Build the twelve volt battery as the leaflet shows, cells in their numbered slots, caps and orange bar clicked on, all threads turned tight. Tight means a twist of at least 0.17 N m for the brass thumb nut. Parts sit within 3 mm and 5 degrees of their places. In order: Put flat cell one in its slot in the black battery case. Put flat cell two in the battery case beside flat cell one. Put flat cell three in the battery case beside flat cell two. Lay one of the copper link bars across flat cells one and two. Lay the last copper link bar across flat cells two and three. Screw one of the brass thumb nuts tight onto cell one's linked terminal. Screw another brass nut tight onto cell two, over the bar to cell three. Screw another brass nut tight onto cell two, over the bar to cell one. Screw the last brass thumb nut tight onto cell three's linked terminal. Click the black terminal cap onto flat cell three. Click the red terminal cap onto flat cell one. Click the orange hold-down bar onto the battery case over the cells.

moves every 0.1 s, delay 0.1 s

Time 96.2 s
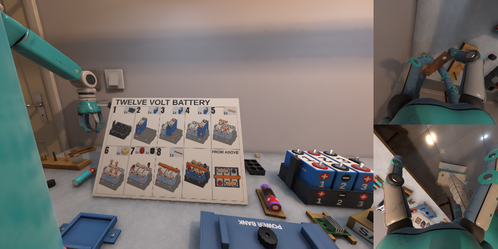C514 R615497202500600500401500485126t500425622i596500608m500574623r402500606e608448130 L398536381500600501584500446064t500538623i514500624m500461623r486500623e390454315 E546514

L557469495
L558471496500499500500
L560471497
L560472496
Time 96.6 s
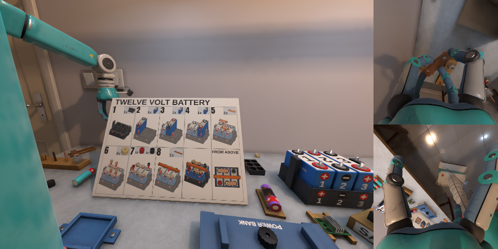C514 R615497202500600500401500485126t500425622i596500608m500574623r402500606e608448130 L422523378500600500585500448064t500538623i514500624m500461623r486500623e390452314 E546514

L560474495499499500500
L560476493499497500500
L560477492500494499500
L561478490500488499500
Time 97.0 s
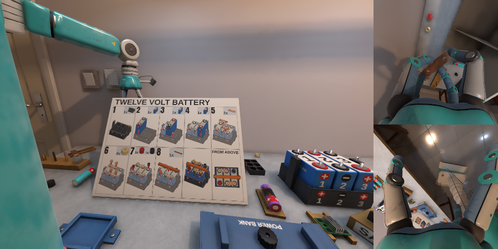C514 R615497202500600500401500485126t500425622i596500608m500574623r402500606e608448130 L448512376500600500587500451064t500538623i514500624m500461623r486500623e397453322 E546514

L561479488500483500500
L562481487500481500500
L562483486500481499500
L561484485500481499500
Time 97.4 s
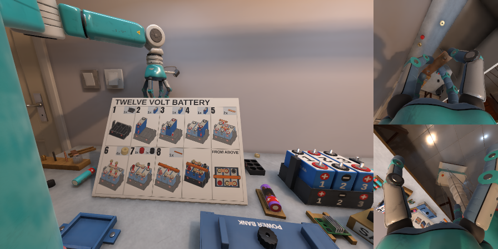C514 R615497202500600500401500485126t500425622i596500608m500574623r402500606e608448130 L475504371500600500596500473064t500538623i514500624m500461623r486500623e411453331 E546514

L561484485500481500500e545494515
L561483485500480500500e550490512
L560482485500479499500e552491509
L556482487500477499500e551492505
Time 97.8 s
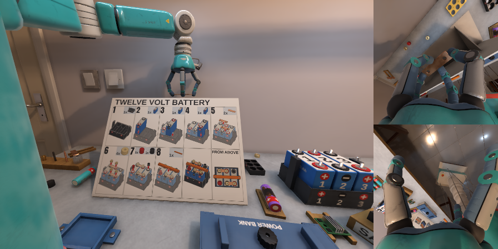C514 R615497202500600500401500485126t500425622i596500608m500574623r402500606e608448130 L501498364500600500600500501064t500538623i514500624m500461623r486500623e430451338 E546514

L549483490500475500500
L536486492500480500500
L522491495500487499500
L509495498500494499500
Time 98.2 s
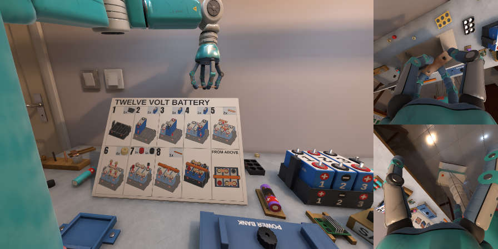C514 R615498202500600500401500485126t500425622i596500608m500574623r402500606e607448130 L519492361500600500596500529064t500538623i514500624m500461623r486500623e450448339 E546514

hold
hold
hold
hold
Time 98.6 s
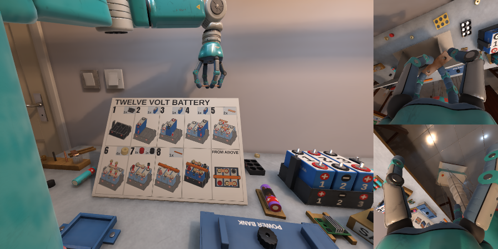C514 R615497202500600500401500485126t500425622i596500608m500574623r402500606e608448130 L522491360501600499594500534064t500538623i514500624m500461623r486500623e452447339 E546514

hold
L498498499
hold
hold
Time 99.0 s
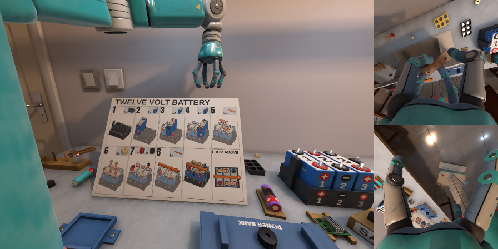C514 R615497202500600500401500485126t500425622i596500608m500574623r402500606e608448130 L521491360501600500594500534064t500538623i514500624m500461623r486500623e452448339 E546514

hold
B500500497
B501500487
B502500471
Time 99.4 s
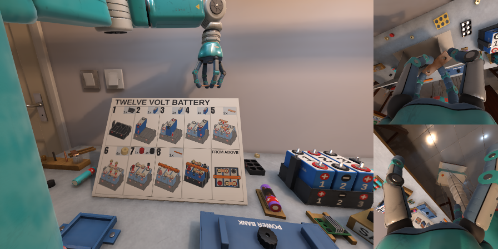C514 R615497202500600500401500485126t500425622i596500608m500574623r402500606e608448130 L521491360501600500594500534064t500538623i514500624m500461623r486500623e451447339 E546514

R500499498 L500499499 B502499456
R500499498 L501499499 B503498445
R500499499 L502499500 B504496437
B505495430
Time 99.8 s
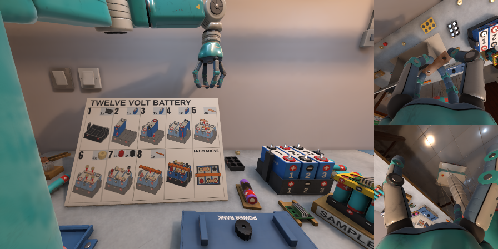C514 R615497202500600500401500485126t500425622i596500608m500574623r402500606e610449132 L521491360501600500594499534064t500538623i514500624m500461623r486500623e449448338 E546514

Li490499495r510499495 B505493429
R500499499 B504491433
B504488440
B503486447
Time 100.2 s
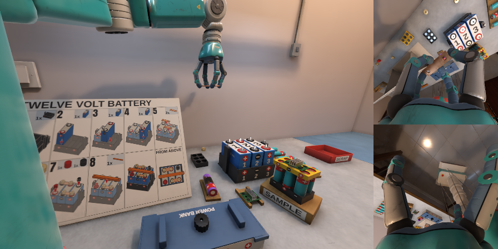C514 R615497201500600500401500485126t500425622i596500608m500574623r402500606e609449132 L522491360501600500594500534064t500538623i514500624m500461623r486500623e449448338 E546514

B502484457
B501482467
B500481478
R500499501 L499499499
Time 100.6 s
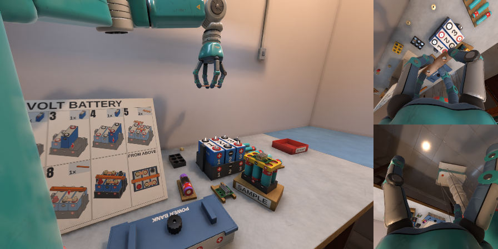C514 R615498201500600500401500485126t500425622i596500608m500574623r402500606e608449130 L522491360501600500594500534064t500538623i514500623m500461623r486500623e451448338 E546514

L497498499
hold
hold
hold
